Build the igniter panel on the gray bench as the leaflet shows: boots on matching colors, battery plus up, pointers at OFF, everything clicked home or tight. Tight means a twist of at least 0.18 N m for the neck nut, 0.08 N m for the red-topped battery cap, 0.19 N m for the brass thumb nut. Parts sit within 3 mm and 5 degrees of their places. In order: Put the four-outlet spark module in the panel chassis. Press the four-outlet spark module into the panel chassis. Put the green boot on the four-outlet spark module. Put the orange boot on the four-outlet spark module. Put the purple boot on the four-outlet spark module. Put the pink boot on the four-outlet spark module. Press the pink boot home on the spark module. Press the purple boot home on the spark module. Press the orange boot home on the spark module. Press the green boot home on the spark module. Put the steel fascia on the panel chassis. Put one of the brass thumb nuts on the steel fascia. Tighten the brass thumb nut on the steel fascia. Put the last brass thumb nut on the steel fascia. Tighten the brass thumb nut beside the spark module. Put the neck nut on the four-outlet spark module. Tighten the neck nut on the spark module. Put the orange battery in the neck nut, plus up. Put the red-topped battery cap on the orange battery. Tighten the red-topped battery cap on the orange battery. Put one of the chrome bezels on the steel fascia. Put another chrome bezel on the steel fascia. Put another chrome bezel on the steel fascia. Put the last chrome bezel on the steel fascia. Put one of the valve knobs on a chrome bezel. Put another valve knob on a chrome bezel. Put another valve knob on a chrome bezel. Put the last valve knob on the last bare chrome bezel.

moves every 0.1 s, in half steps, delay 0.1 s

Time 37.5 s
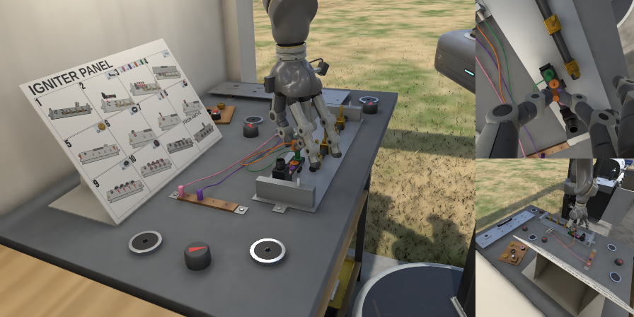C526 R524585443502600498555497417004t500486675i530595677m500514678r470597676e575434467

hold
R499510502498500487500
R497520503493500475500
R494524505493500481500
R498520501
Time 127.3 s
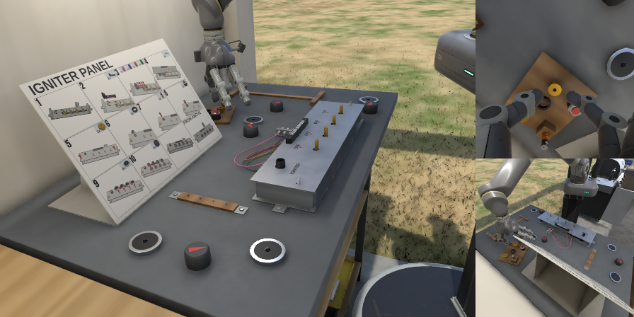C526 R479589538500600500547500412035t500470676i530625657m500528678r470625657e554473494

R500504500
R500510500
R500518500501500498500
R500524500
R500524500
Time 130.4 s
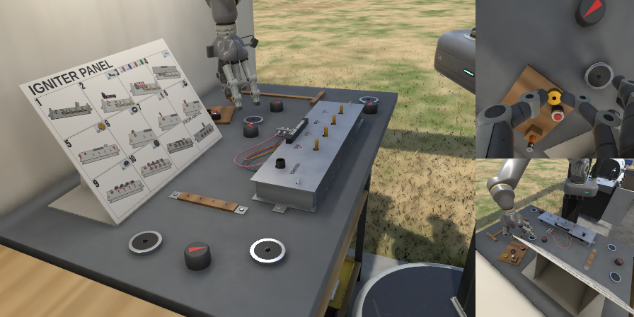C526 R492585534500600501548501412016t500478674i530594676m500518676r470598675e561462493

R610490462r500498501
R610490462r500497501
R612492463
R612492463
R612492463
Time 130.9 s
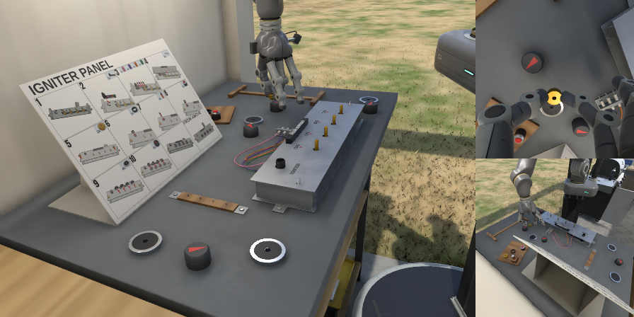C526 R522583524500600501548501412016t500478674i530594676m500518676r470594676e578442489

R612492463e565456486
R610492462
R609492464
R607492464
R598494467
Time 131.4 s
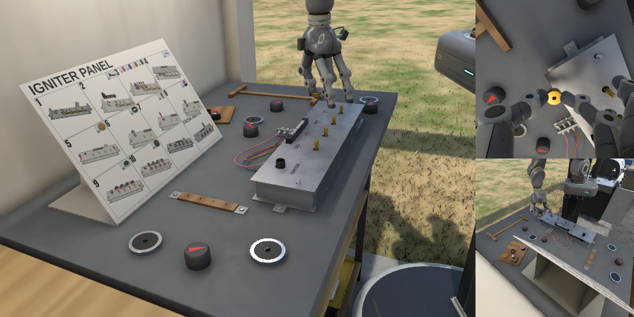C526 R553581513500600501548501412016t500478674i530594676m500518676r470594676e595429483

R583494473e550478486
R563496479
R544502486
R524504491
R509504497
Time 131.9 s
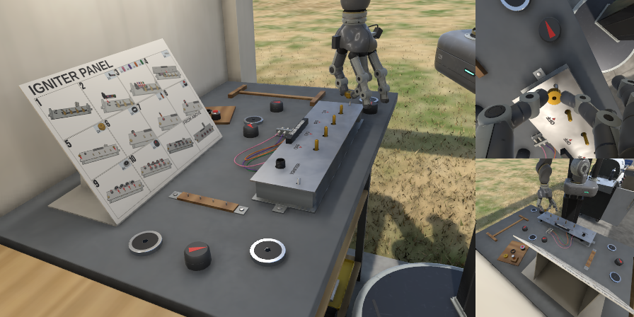C526 R571580507500600500548500412016t500478674i530594676m500518676r470594676e607423479

hold
R499502502
hold
R500500500
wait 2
R501504498
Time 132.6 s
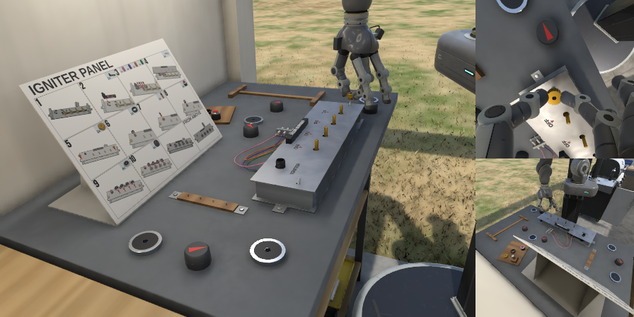C526 R572581507501600500548500412016t500478674i530594676m500518676r470594676e607424479

R501508498
R500510500
R500510500
R500510500
R500508500
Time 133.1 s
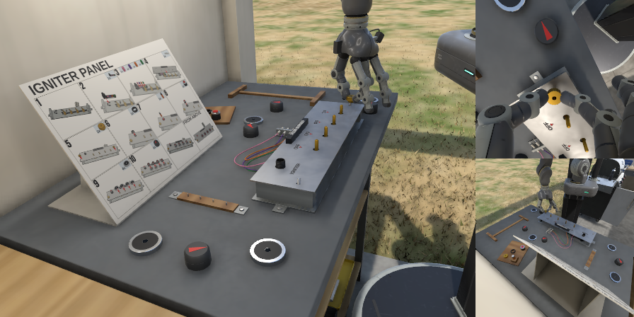C526 R572583507501600500548500412016t500478674i530594676m500518676r470594676e605425481

R500506500
R500506500
hold
hold
hold
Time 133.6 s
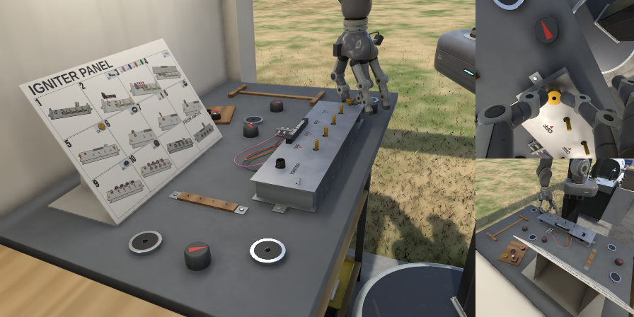C526 R572585507501600500548500412016t500478674i530594676m500518676r470594676e604426482

R500500500500512500500
R501500498500526500500
R501500498500546500500
R501500498500566500500
R501500498500586500500
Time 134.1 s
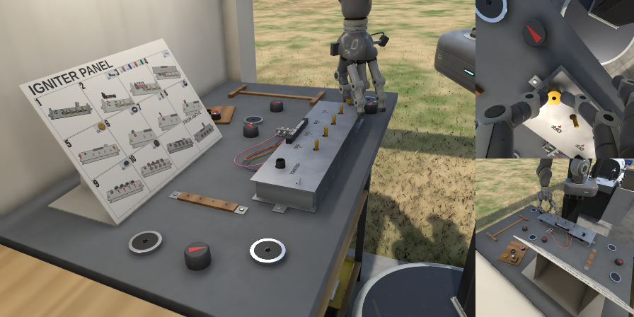C526 R572585507501600500522500402016t500478674i530594676m500518676r470594676e603425481

R501500498500600500500
R499500498500606500500
R499500498500608500500
R498502499500608500500
R498502499500606500500
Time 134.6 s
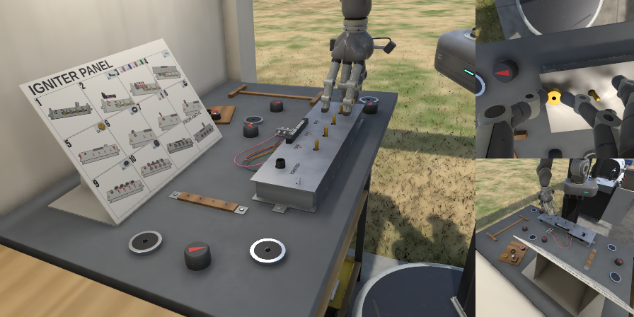C526 R572585507500600499431499428016t500478674i530594676m500518676r470594676e598425477

R498500499500606500500
R498500499498608499500e473504477
R500502500498606499500
R500502500500606500500
R500500500501608498500
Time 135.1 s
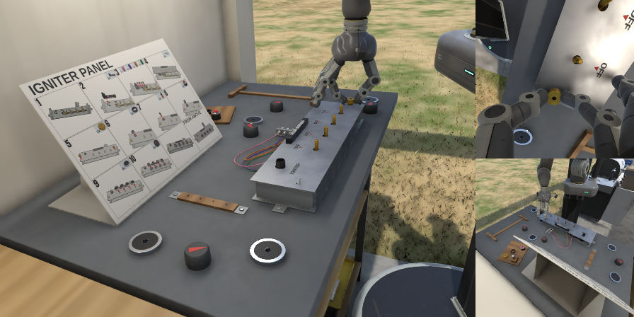C526 R572585507499600499403499523016t500478674i530594676m500518676r470594676e592426471

R500500500501608498500
R500502500500606500500
R500502500500606500500
R500500500500606500500
R500502500500606500500
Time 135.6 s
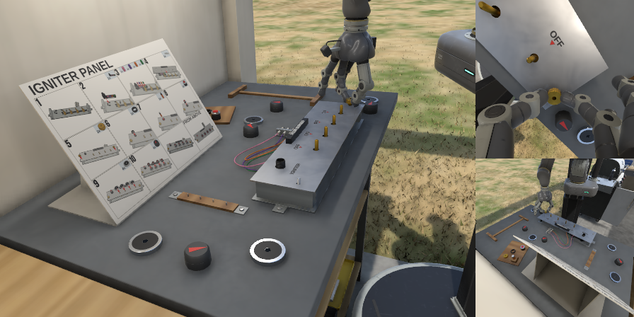C526 R572585507499600500471500596016t500478674i530594676m500518676r470594676e585427465

R500502500500606500500e461516465
R500500500500606500500
R500502500501606498500
R502502501500606500500
R502502501500608500500
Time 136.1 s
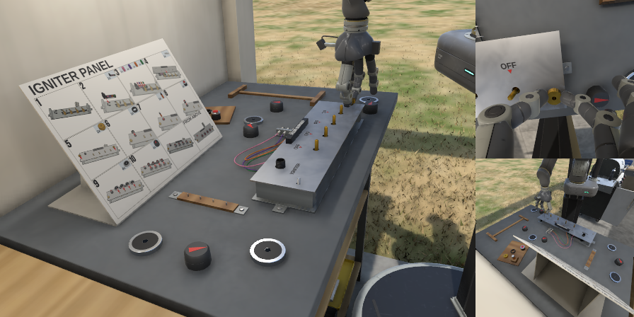C526 R572585507500600501568500573016t500478674i530594676m500518676r470594676e575432455

R502502501500608500500
R501502498500606500500
R502502499500606500500
R502502499500608500500
R501502498500606500500
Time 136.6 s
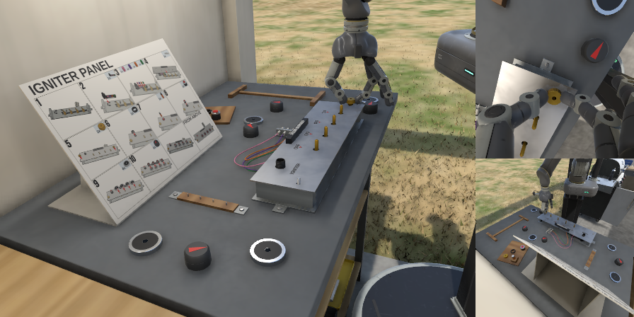C526 R572585507500600501597500478016t500478674i530594676m500518676r470594676e564440443

R501502498498606499500
R501502498498608499500
R501502498500608500500
R501502498500606500500
R501502498500606500500
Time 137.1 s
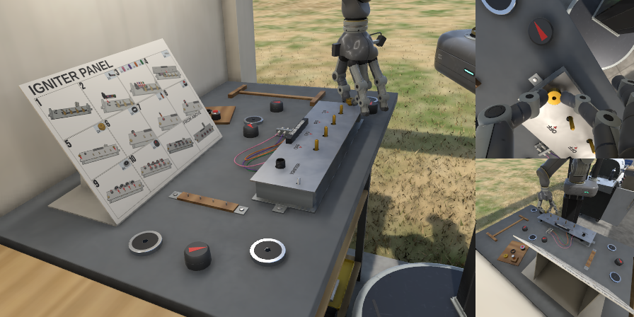C526 R572585507500600500530500405016t500478674i530594676m500518676r470594676e552454432

R501502498498604499500
R501502498498588499500
R501502498500568500500
R501502498500536500500
R501502498500510500500
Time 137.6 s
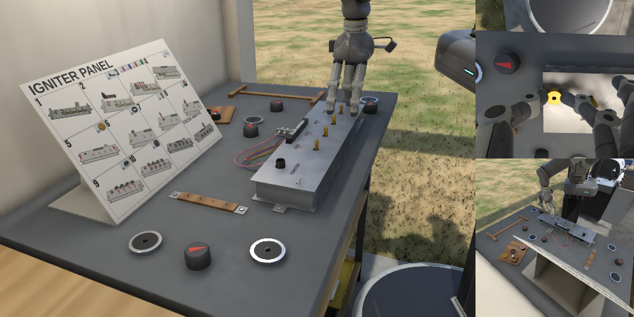C526 R572585506500600500451500413016t500478675i530594676m500518676r470594676e545468425

hold
hold
Rt500513495m500480492
R500502500498496499500t500501500m500499500
R500502500500492500500t500498500m500501500
R500502500500486500500t500497500m500502500
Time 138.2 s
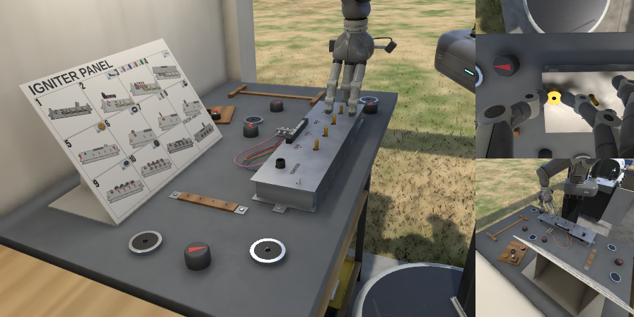C526 R572585506500600499450499413018t500477675i530594676m500518677r470594676e545469425

R501502498500466500500t500497500m500502500
R500500500500442500500i500502499m500503500r500502499
R500498500500420500500t500498500i500504498m500503500r500504498
R500500500502402501500
R502500501502394501500
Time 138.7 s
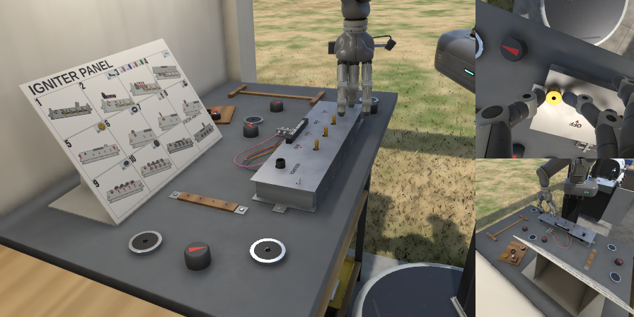C526 R572585506500600499491499400025t500474675i530595675m500522677r470596676e548462428

R502498501500394500500i500510495m500501500r500510495e535442536
R499498502500392500500i500517491m500502501r500518490
R498500501500390500500t500499501i500516491m500503501r500519488
R500500500500390500500i500516489r500515489
R500498500500388500500t500499501i500512491r500510492
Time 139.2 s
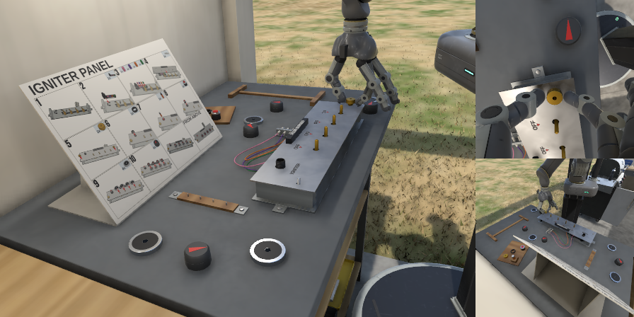C526 R572585507500600500582500443029t500473675i530612667m500525678r470613666e557447437

R502498501500388500500i500509493r500507494
R500500500500390500500
R500500500500390500500r500502498
R500500500499390502500i500501499
R500500500499390502500r500501499
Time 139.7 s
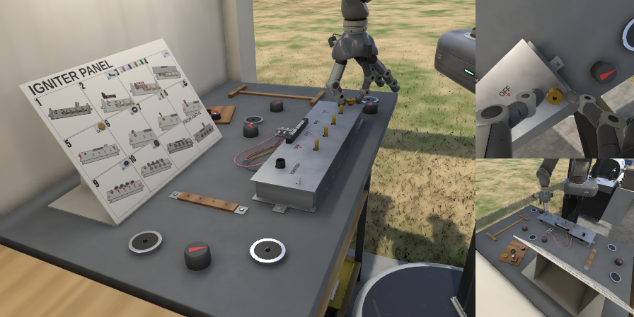C526 R572585507500600500589500546031t500472676i530624658m500526678r470624658e569436449

R500498500500388500500
R501498498500388500500
R501500498500390500500
R502500501500390500500
R499500502500390500500
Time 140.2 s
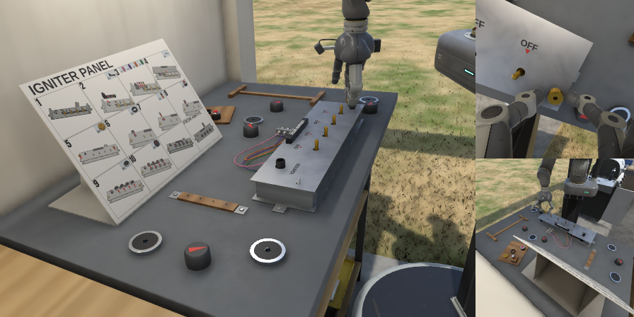C526 R572585506500600500501500600031t500472676i530624657m500526678r470624657e581429460

R500500500500390500500
R500500500500390500500
R500500500500390500500
R500498500500390500500
R500500500498390499500
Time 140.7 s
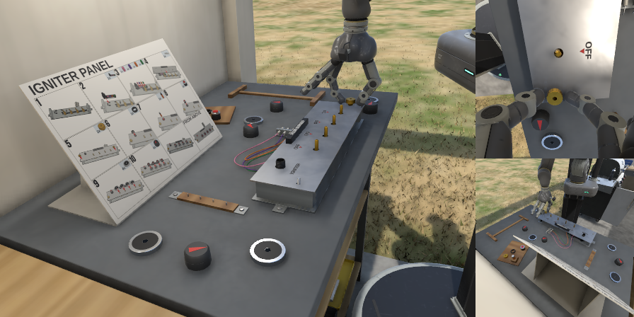C526 R572585507500600500412500547031t500472676i530625657m500526678r470624657e589426469

R500500500498390499500
R500500500500390500500
R502500501500390500500
R502500501500390500500
R500500500500388500500e520500517
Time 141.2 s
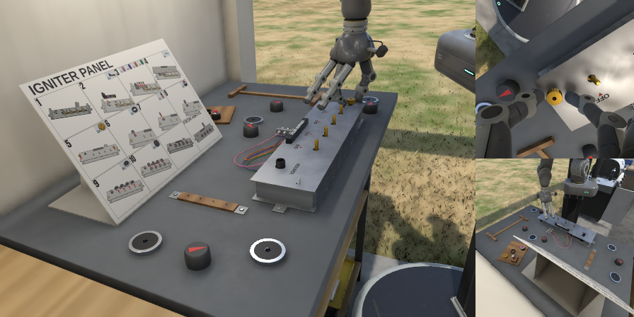C526 R572585507500600500417500444031t500472676i530625657m500526678r470625657e596426475

R500500500500390500500
R500500500500390500500
R500500500499390502500
R500500500500392500500
R500500500500406500500
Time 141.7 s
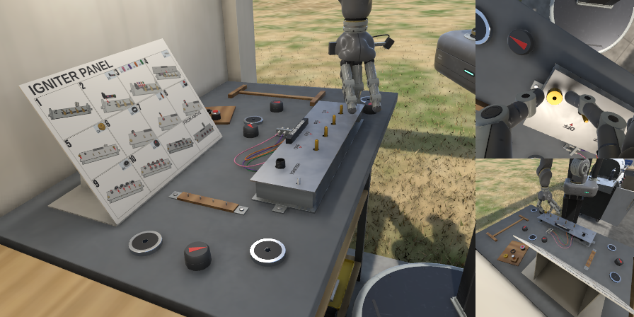C526 R572585507500600500511500401031t500472676i530625657m500526678r470625657e602426481

R498500499500424500500e527504527
R500500500500454500500
hold
hold
hold
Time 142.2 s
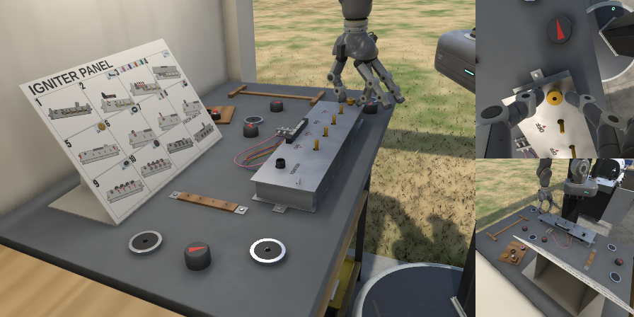C526 R572585507500600500564500423031t500472676i530625657m500526678r470625657e607426485

hold
R500498500t500507500m500494500
R498498499t500503499m500497499e506500506
R498500499500502500500t500511496i500496504m500484494r500496504e508502509
R500500500500506500500t500505500i500500499m500496500r500501500e506502506
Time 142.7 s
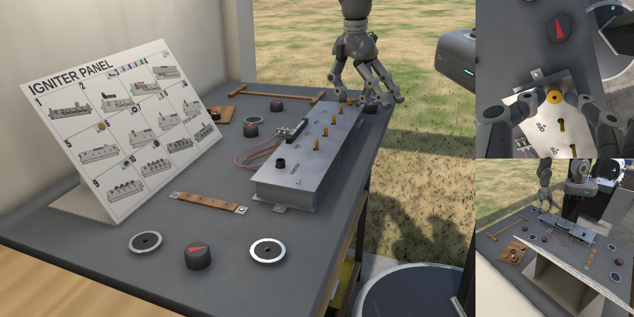C526 R572585506500600500564500423024t500475676i530625657m500523678r470625657e608426486

R500500500500510500500t500502500i500500499m500498500e503500503
R500500500500516500500t500511496i500497502m500483494r500498502e499500498
R501500498500534500500t500521490i500495504m500467484r500494505
R501500498500556500500t500526488i500493505m500462480r500491508
R500500500500582500500i500492506r500491507
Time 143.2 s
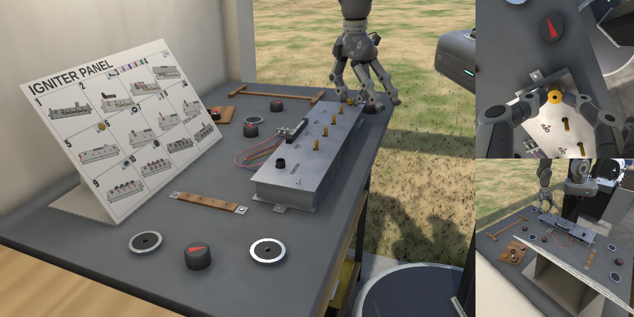C526 R571585507500600500550500413018t500478675i530621660m500519677r470622660e608426486

R502498501500602500500t500526488i500492506m500463480r500492506
R502498499500610500500i500493505r500492506
R502500499500612500500i500492505r500492505
R502500499500610500500i500492505
R501498496500610500500i500492505r500498501
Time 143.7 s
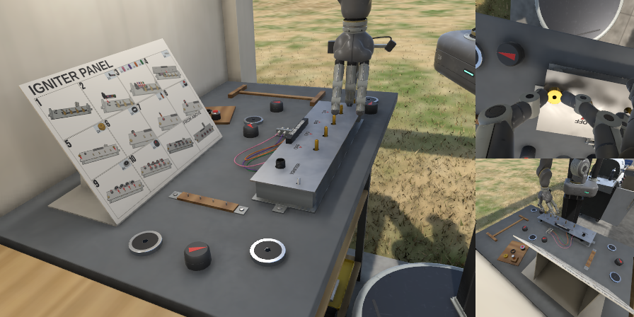C526 R571585507500600500459500409017t500478675i530610668m500518676r470609669e603426481

R501498496498610499500i500493504r500496502
R501500496498612499500i500493504m500464481r500495503
R501500498500612500500i500493504
R501500496500610500500t500526488i500494503r500496502
R499500496500610500500e471502472
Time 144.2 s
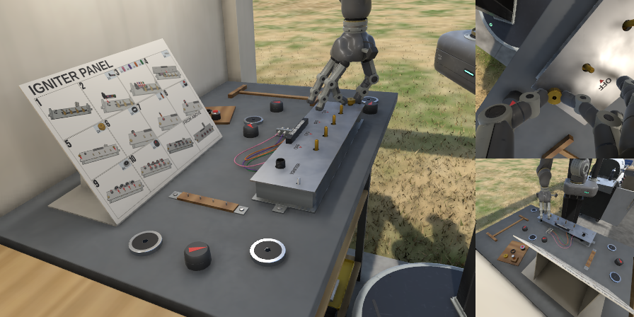C526 R572585507500600500400500493016t500478675i530599674m500518676r470602673e597426476

R499500496500610500500
R499500498501610498500r500498501
R499500498498612499500
R499500498500612500500
R499500498500610500500
